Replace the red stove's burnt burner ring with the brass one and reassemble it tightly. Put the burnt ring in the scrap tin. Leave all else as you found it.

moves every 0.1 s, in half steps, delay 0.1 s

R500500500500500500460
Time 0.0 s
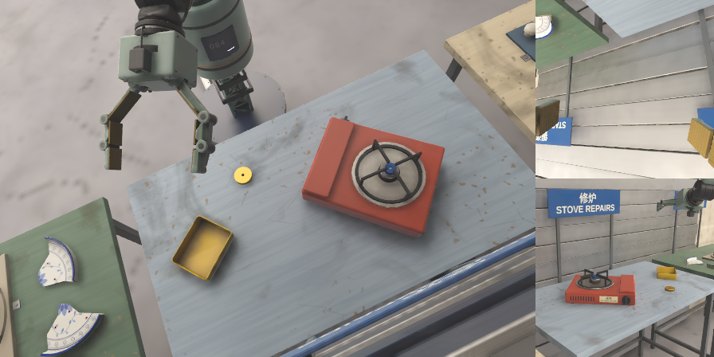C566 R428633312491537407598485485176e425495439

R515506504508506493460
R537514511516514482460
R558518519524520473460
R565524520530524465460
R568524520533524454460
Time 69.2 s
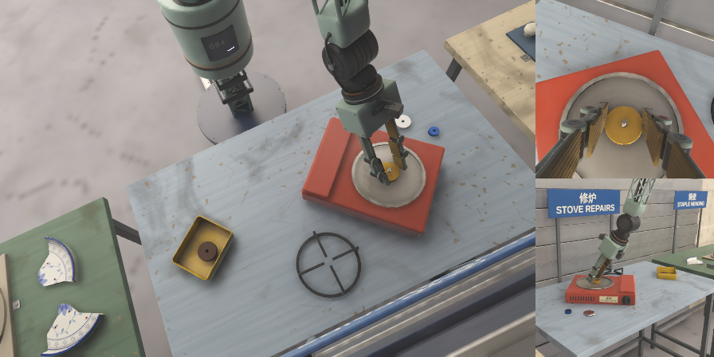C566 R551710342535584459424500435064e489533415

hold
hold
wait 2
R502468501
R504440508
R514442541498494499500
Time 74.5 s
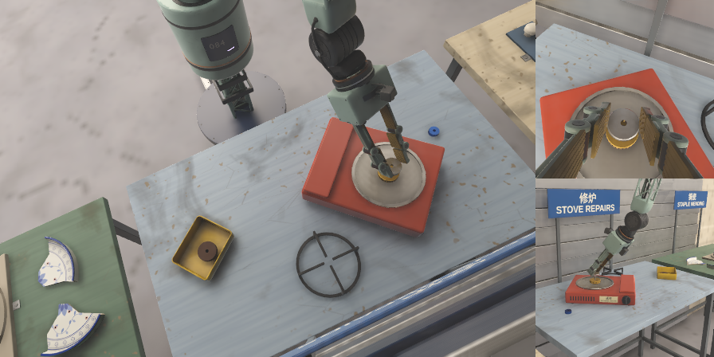C566 R551701342542576451424500436045e486528419

R502502501498500499500
R502500501
hold
hold
R502504501
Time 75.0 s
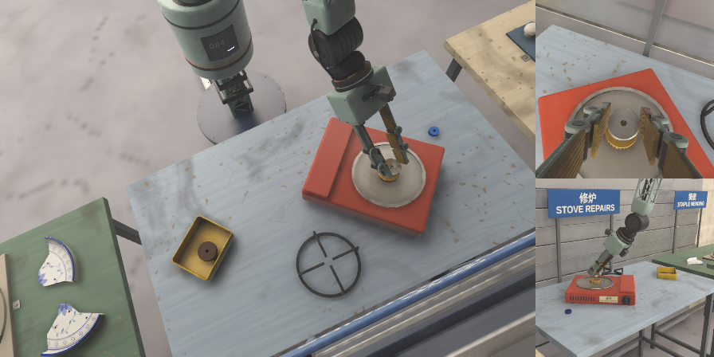C566 R551701342542576450424500436045e486528419

R502508501
R500516500
R500522500
R501526498
R500522500
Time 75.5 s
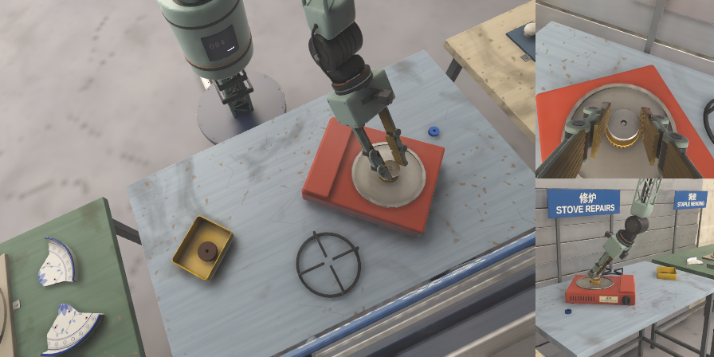C566 R551706343542576450424500436045e488531416

R500510500
hold
hold
R500504500502500501517
hold
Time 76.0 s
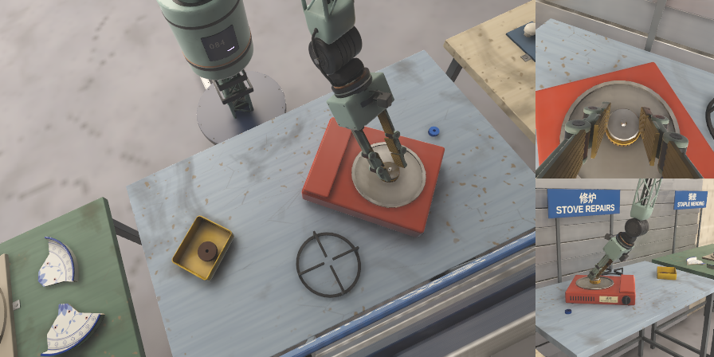C566 R551707343542576450424500436045e489532416

hold
R500502500500500500500
hold
hold
hold
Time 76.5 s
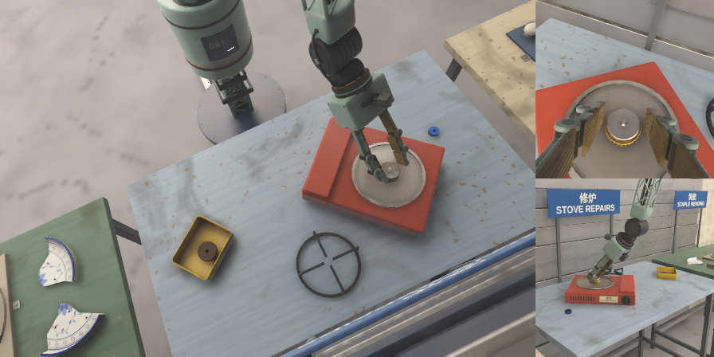C566 R551707343542576451424500436062e489532416

hold
R503474502502500501500
R510450507505498504484
R526450525510494510500
R546476543518492516500
R557498551521490519500
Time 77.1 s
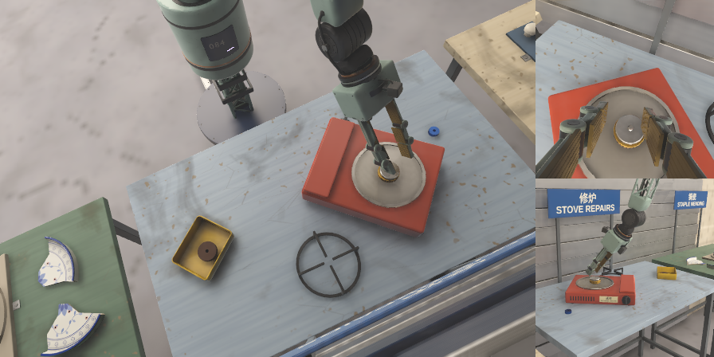C566 R556699348538582458426500433046e487525424

R555506553521490519500
R554514551520490520500
R557518554519486522500
R560522556513464525500
R560522556505440529500
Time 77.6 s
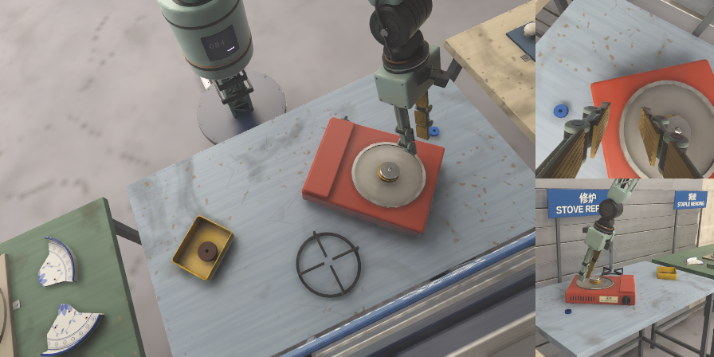C566 R571703361525594477438497422046e497529429

R554522551501428526500
R551524549499422524500
R547530547500420523500
R547534547503418522500
R546540543504418521500
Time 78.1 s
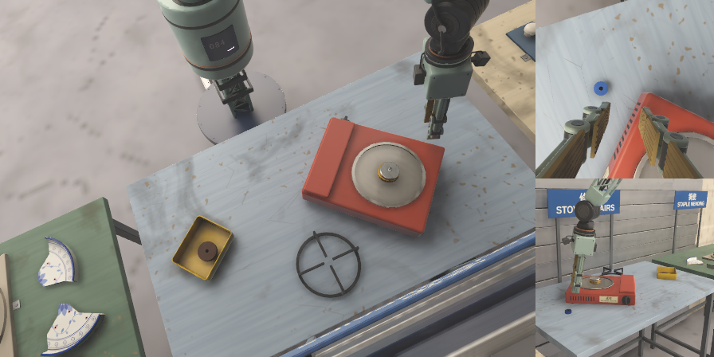C566 R585710375512599490508489401046e511539431

R544548538505418519500
R534554531508428516500
R523558520509442512500
R513544510505462506500
hold
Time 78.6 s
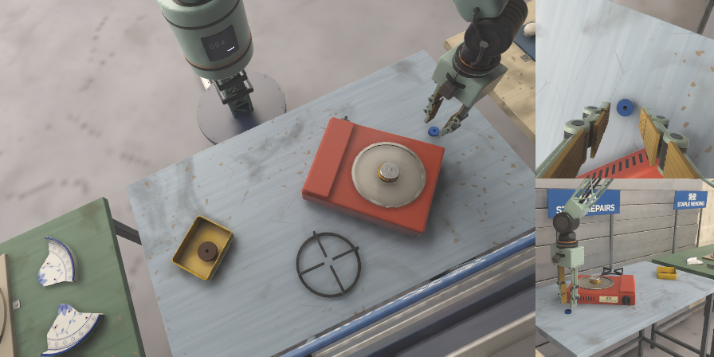C566 R592723382499600500563500423046e524555429

R500502500501498498500
hold
hold
R500502500
R500514500
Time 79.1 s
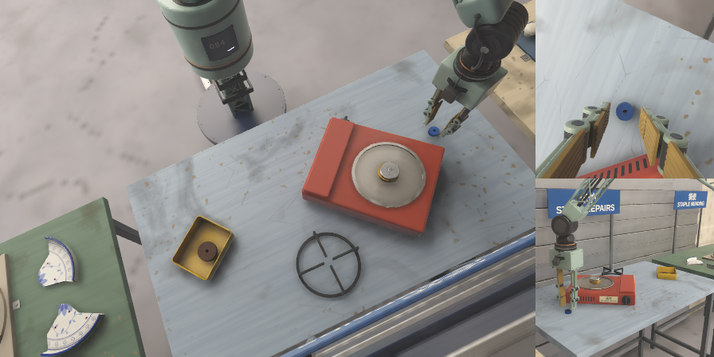C566 R593723382500600501564500423046e524555429

R500528500
R500532500
R498524499
R500514500
R500504500498500499500
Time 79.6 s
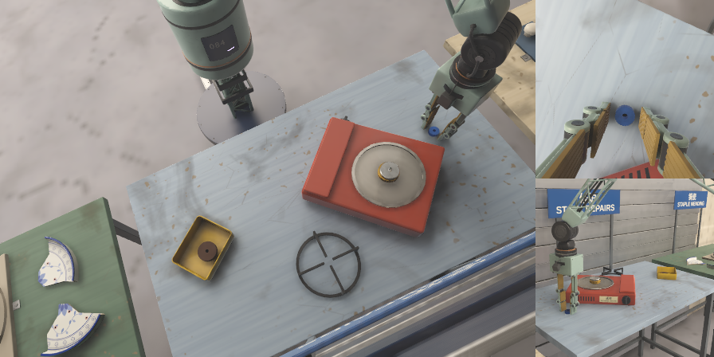C566 R592730382500600501564501423046e526559427

hold
R500498500500500500471
R500500500
hold
hold
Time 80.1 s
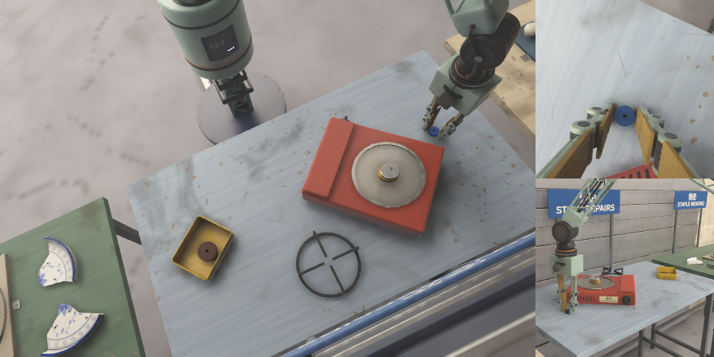C566 R592730382500600500564500423029e526559428

hold
hold
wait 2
R498474499498492499500
R495448496498480499500
R484422485498466499500
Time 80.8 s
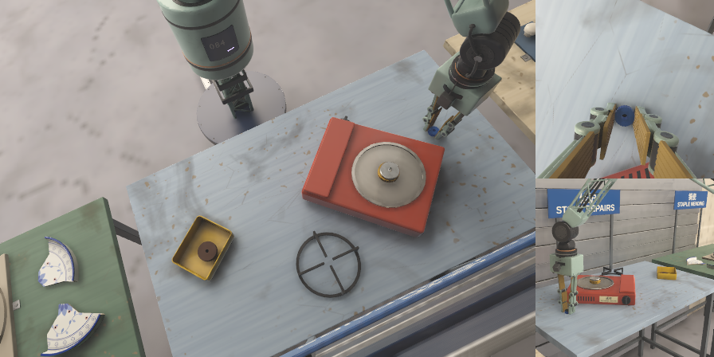C566 R592726382501600500567499426029e524555429

R471420472498456499500
R455424460500454500500
R445438447500456500500
R438454437500458503500
R433466433500458503500
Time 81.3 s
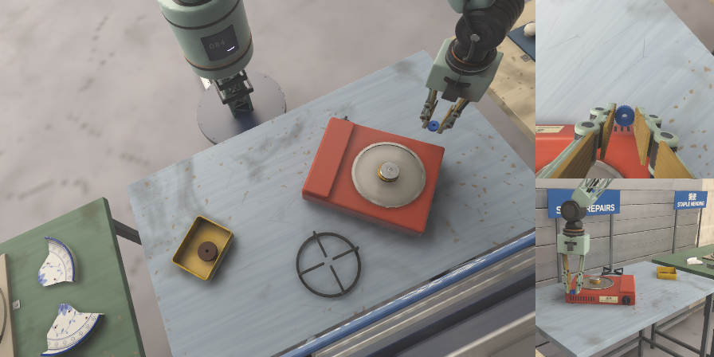C566 R581707372503600499591497458029e510542426

R431474432499458504500
R428480432499458504500
R428482432499458504500
R430482431499460504500
R433488433500462503500
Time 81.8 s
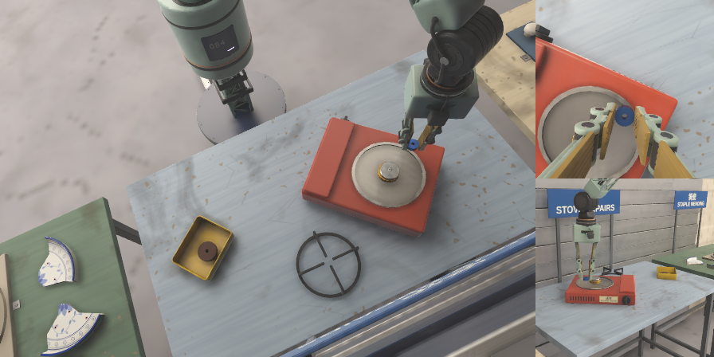C566 R563701353501600500600499497029e498539416

R438496440499464502500
R456508459499478502500
R479516481
R495514494
hold
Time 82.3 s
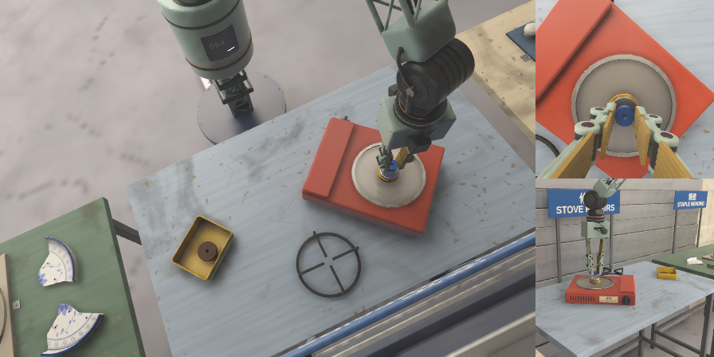C566 R551702342501600501598499517029e493541410

hold
hold
R503504502
R503508502
R503512502
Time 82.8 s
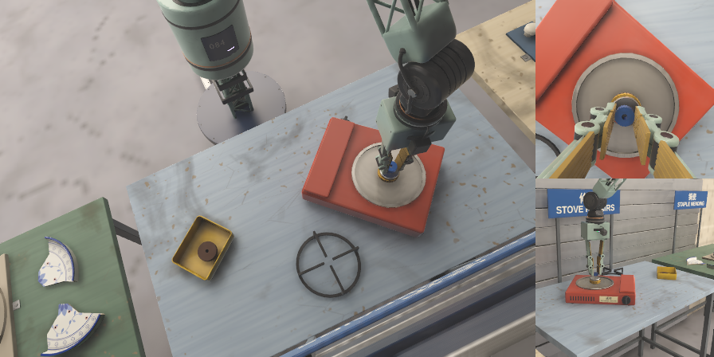C566 R551703342500600500598500517029e494541410

R502514501500498500500
R500510500
hold
hold
R500500500500536500500
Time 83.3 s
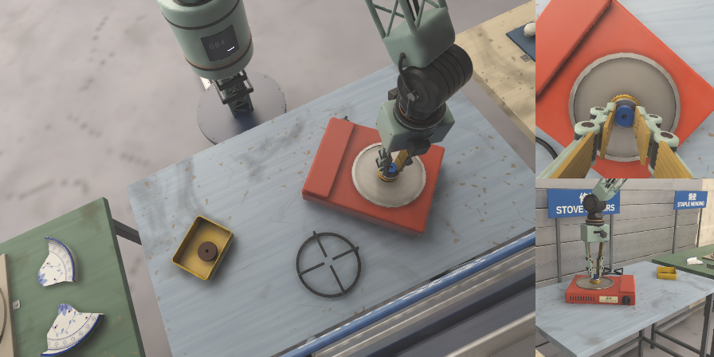C566 R551705342500600500598500518029e494542410

R500500500500570500500
R500502500500582500500
R500502500500582500500
R500502500500582500500
R500502500500582500500
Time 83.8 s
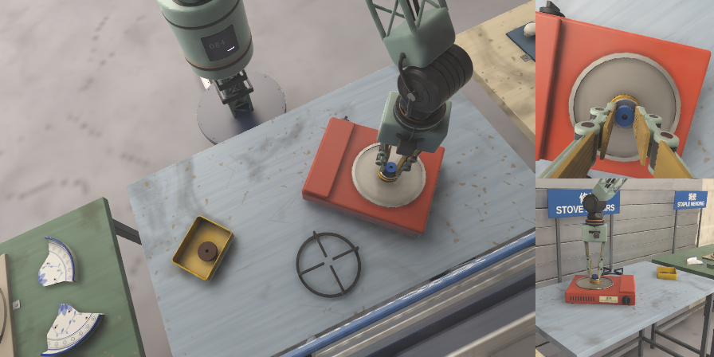C566 R551705342500600500589500455029e494542410

R499502502500582500500
R499502502500582500500
R499502502500582500500
R499502502500582500500
R499502502500582500500
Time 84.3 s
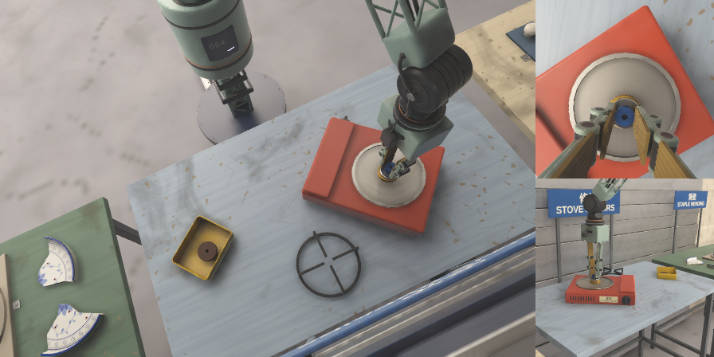C566 R551705342500600500532500405029e494542410

R499502502500582500500
R499502502500582500500
R499502502500582500500
R499502502500582500500
R499502502500582500500
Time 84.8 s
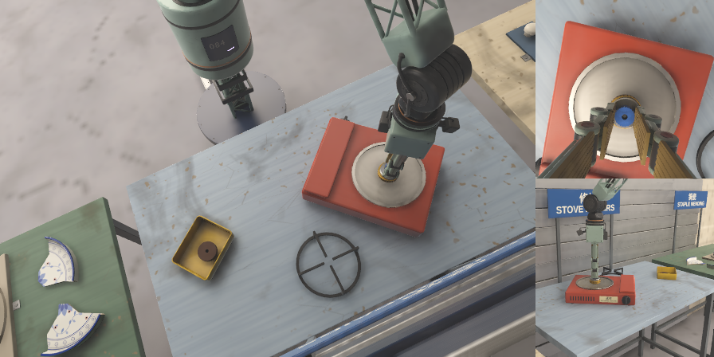C566 R551705342501600500457500410029e494542410

R500502503502582501500
R500502503502582501500
R500502503500584500500
R500502503500584500500
R500502503502582501500
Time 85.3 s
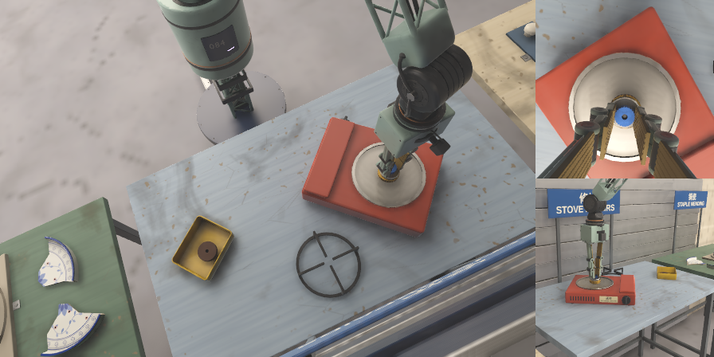C566 R551705342500600499406500467029e494542410

R500502503503582500500
R500502503501582498500
R500502503500582500500
R500502503500582500500
R500502503501582498500
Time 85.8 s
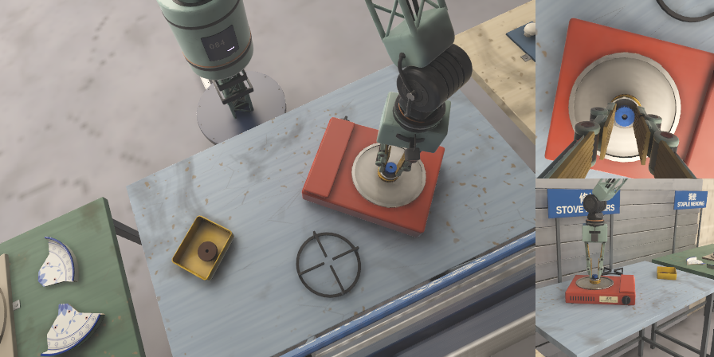C566 R551705342500600499410500543029e494542410

R500502503501582498500
R500502503501582498500
R500502503500582500500
R500502503500582500500
R502502501501582498500
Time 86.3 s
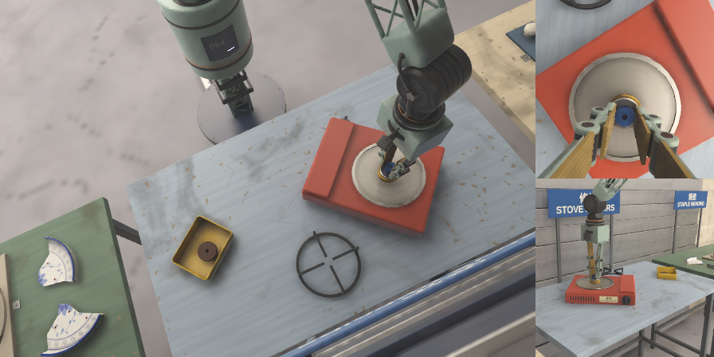C566 R551705342500600500466500594029e494542410

R502502501501582498500
R502502501500582500500
R502502501500566500500
R502502501501534498500
hold
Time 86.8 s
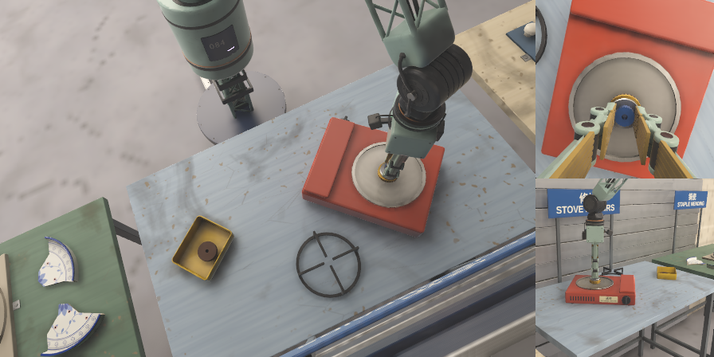C566 R551705342500600500533500595029e494542410

hold
R502502501502500501510
R502502501502500501509
hold
hold
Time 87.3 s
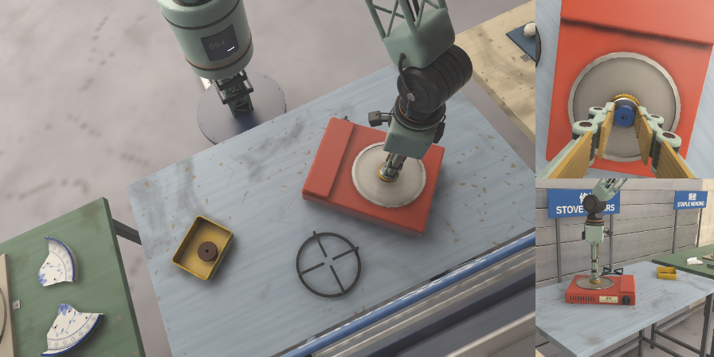C566 R551706342500600500534500594038e495543409

R500498500500494500500
R500500500500468500500
R500500500500436500500
R500500500500420500500
R500500500500418500500
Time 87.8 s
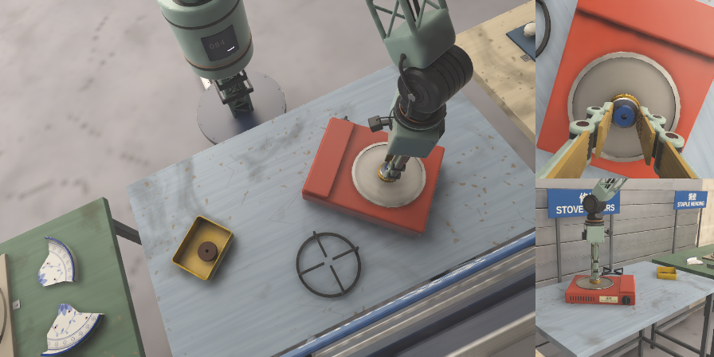C566 R551705342500600500503500600038e495543410

R500500500500418500500
R500500500501418498500
R500500500501418498500
R500500500500418500500
R500500500500418500500
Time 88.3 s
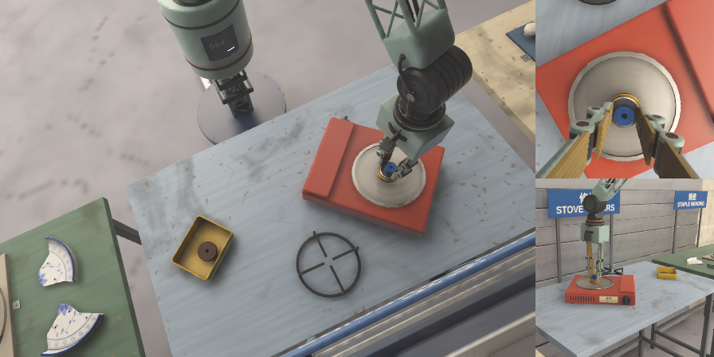C566 R551705342500600500432500573038e494542409

R500500500500418500500
R498500499500418500500
R500500500500418500500
R500500500500418500500
R500500500500418500500
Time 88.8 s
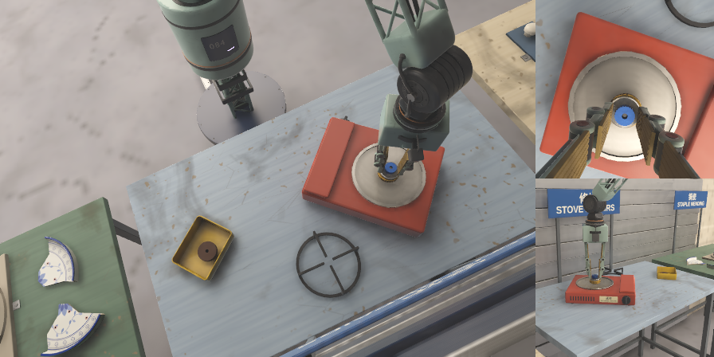C566 R551705342500600500400500504038e494542409

R500500500500418500500
R500500500500418500500
R500500500500418500500
R500500500500418500500
R500500500500418500500
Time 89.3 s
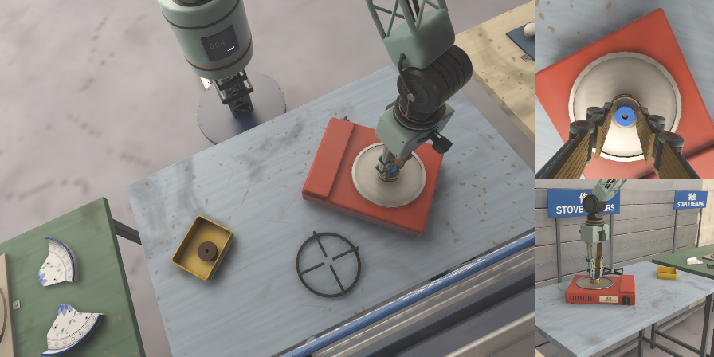C566 R551705342500600500426500433038e494542410

R500500500500418500500
R500500500500418500500
R500500500500418500500
R500500500500418500500
R500500500500418500500
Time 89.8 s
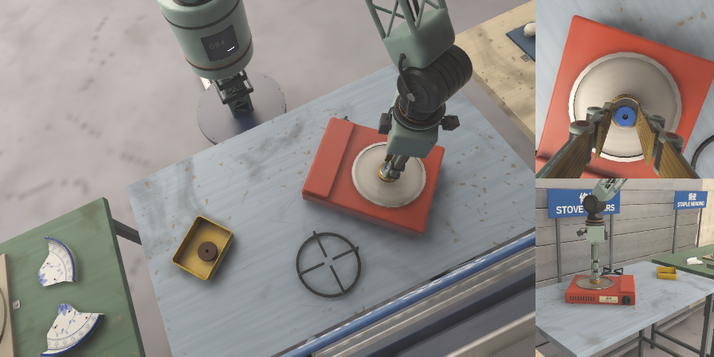C566 R551705342500600500495500400038e494542410

R500500500500418500500
R500500500500418500500
R500500500500418500500
R500500500500418500500
R500500500500418500500
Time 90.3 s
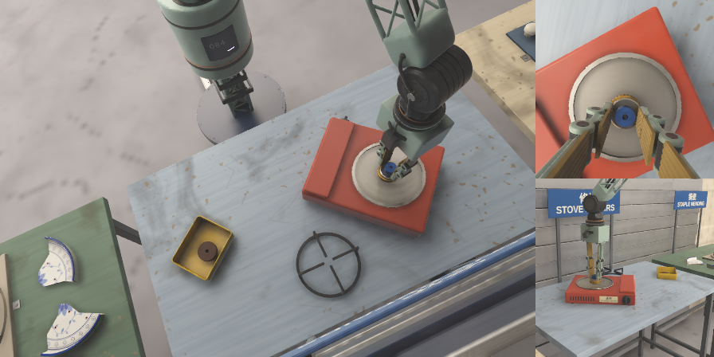C566 R551705342500600500566500425038e494542410

R500500500500418500500
R500500500500418500500
R500500500500418500500
R500500500500418500500
R500500500500430500500
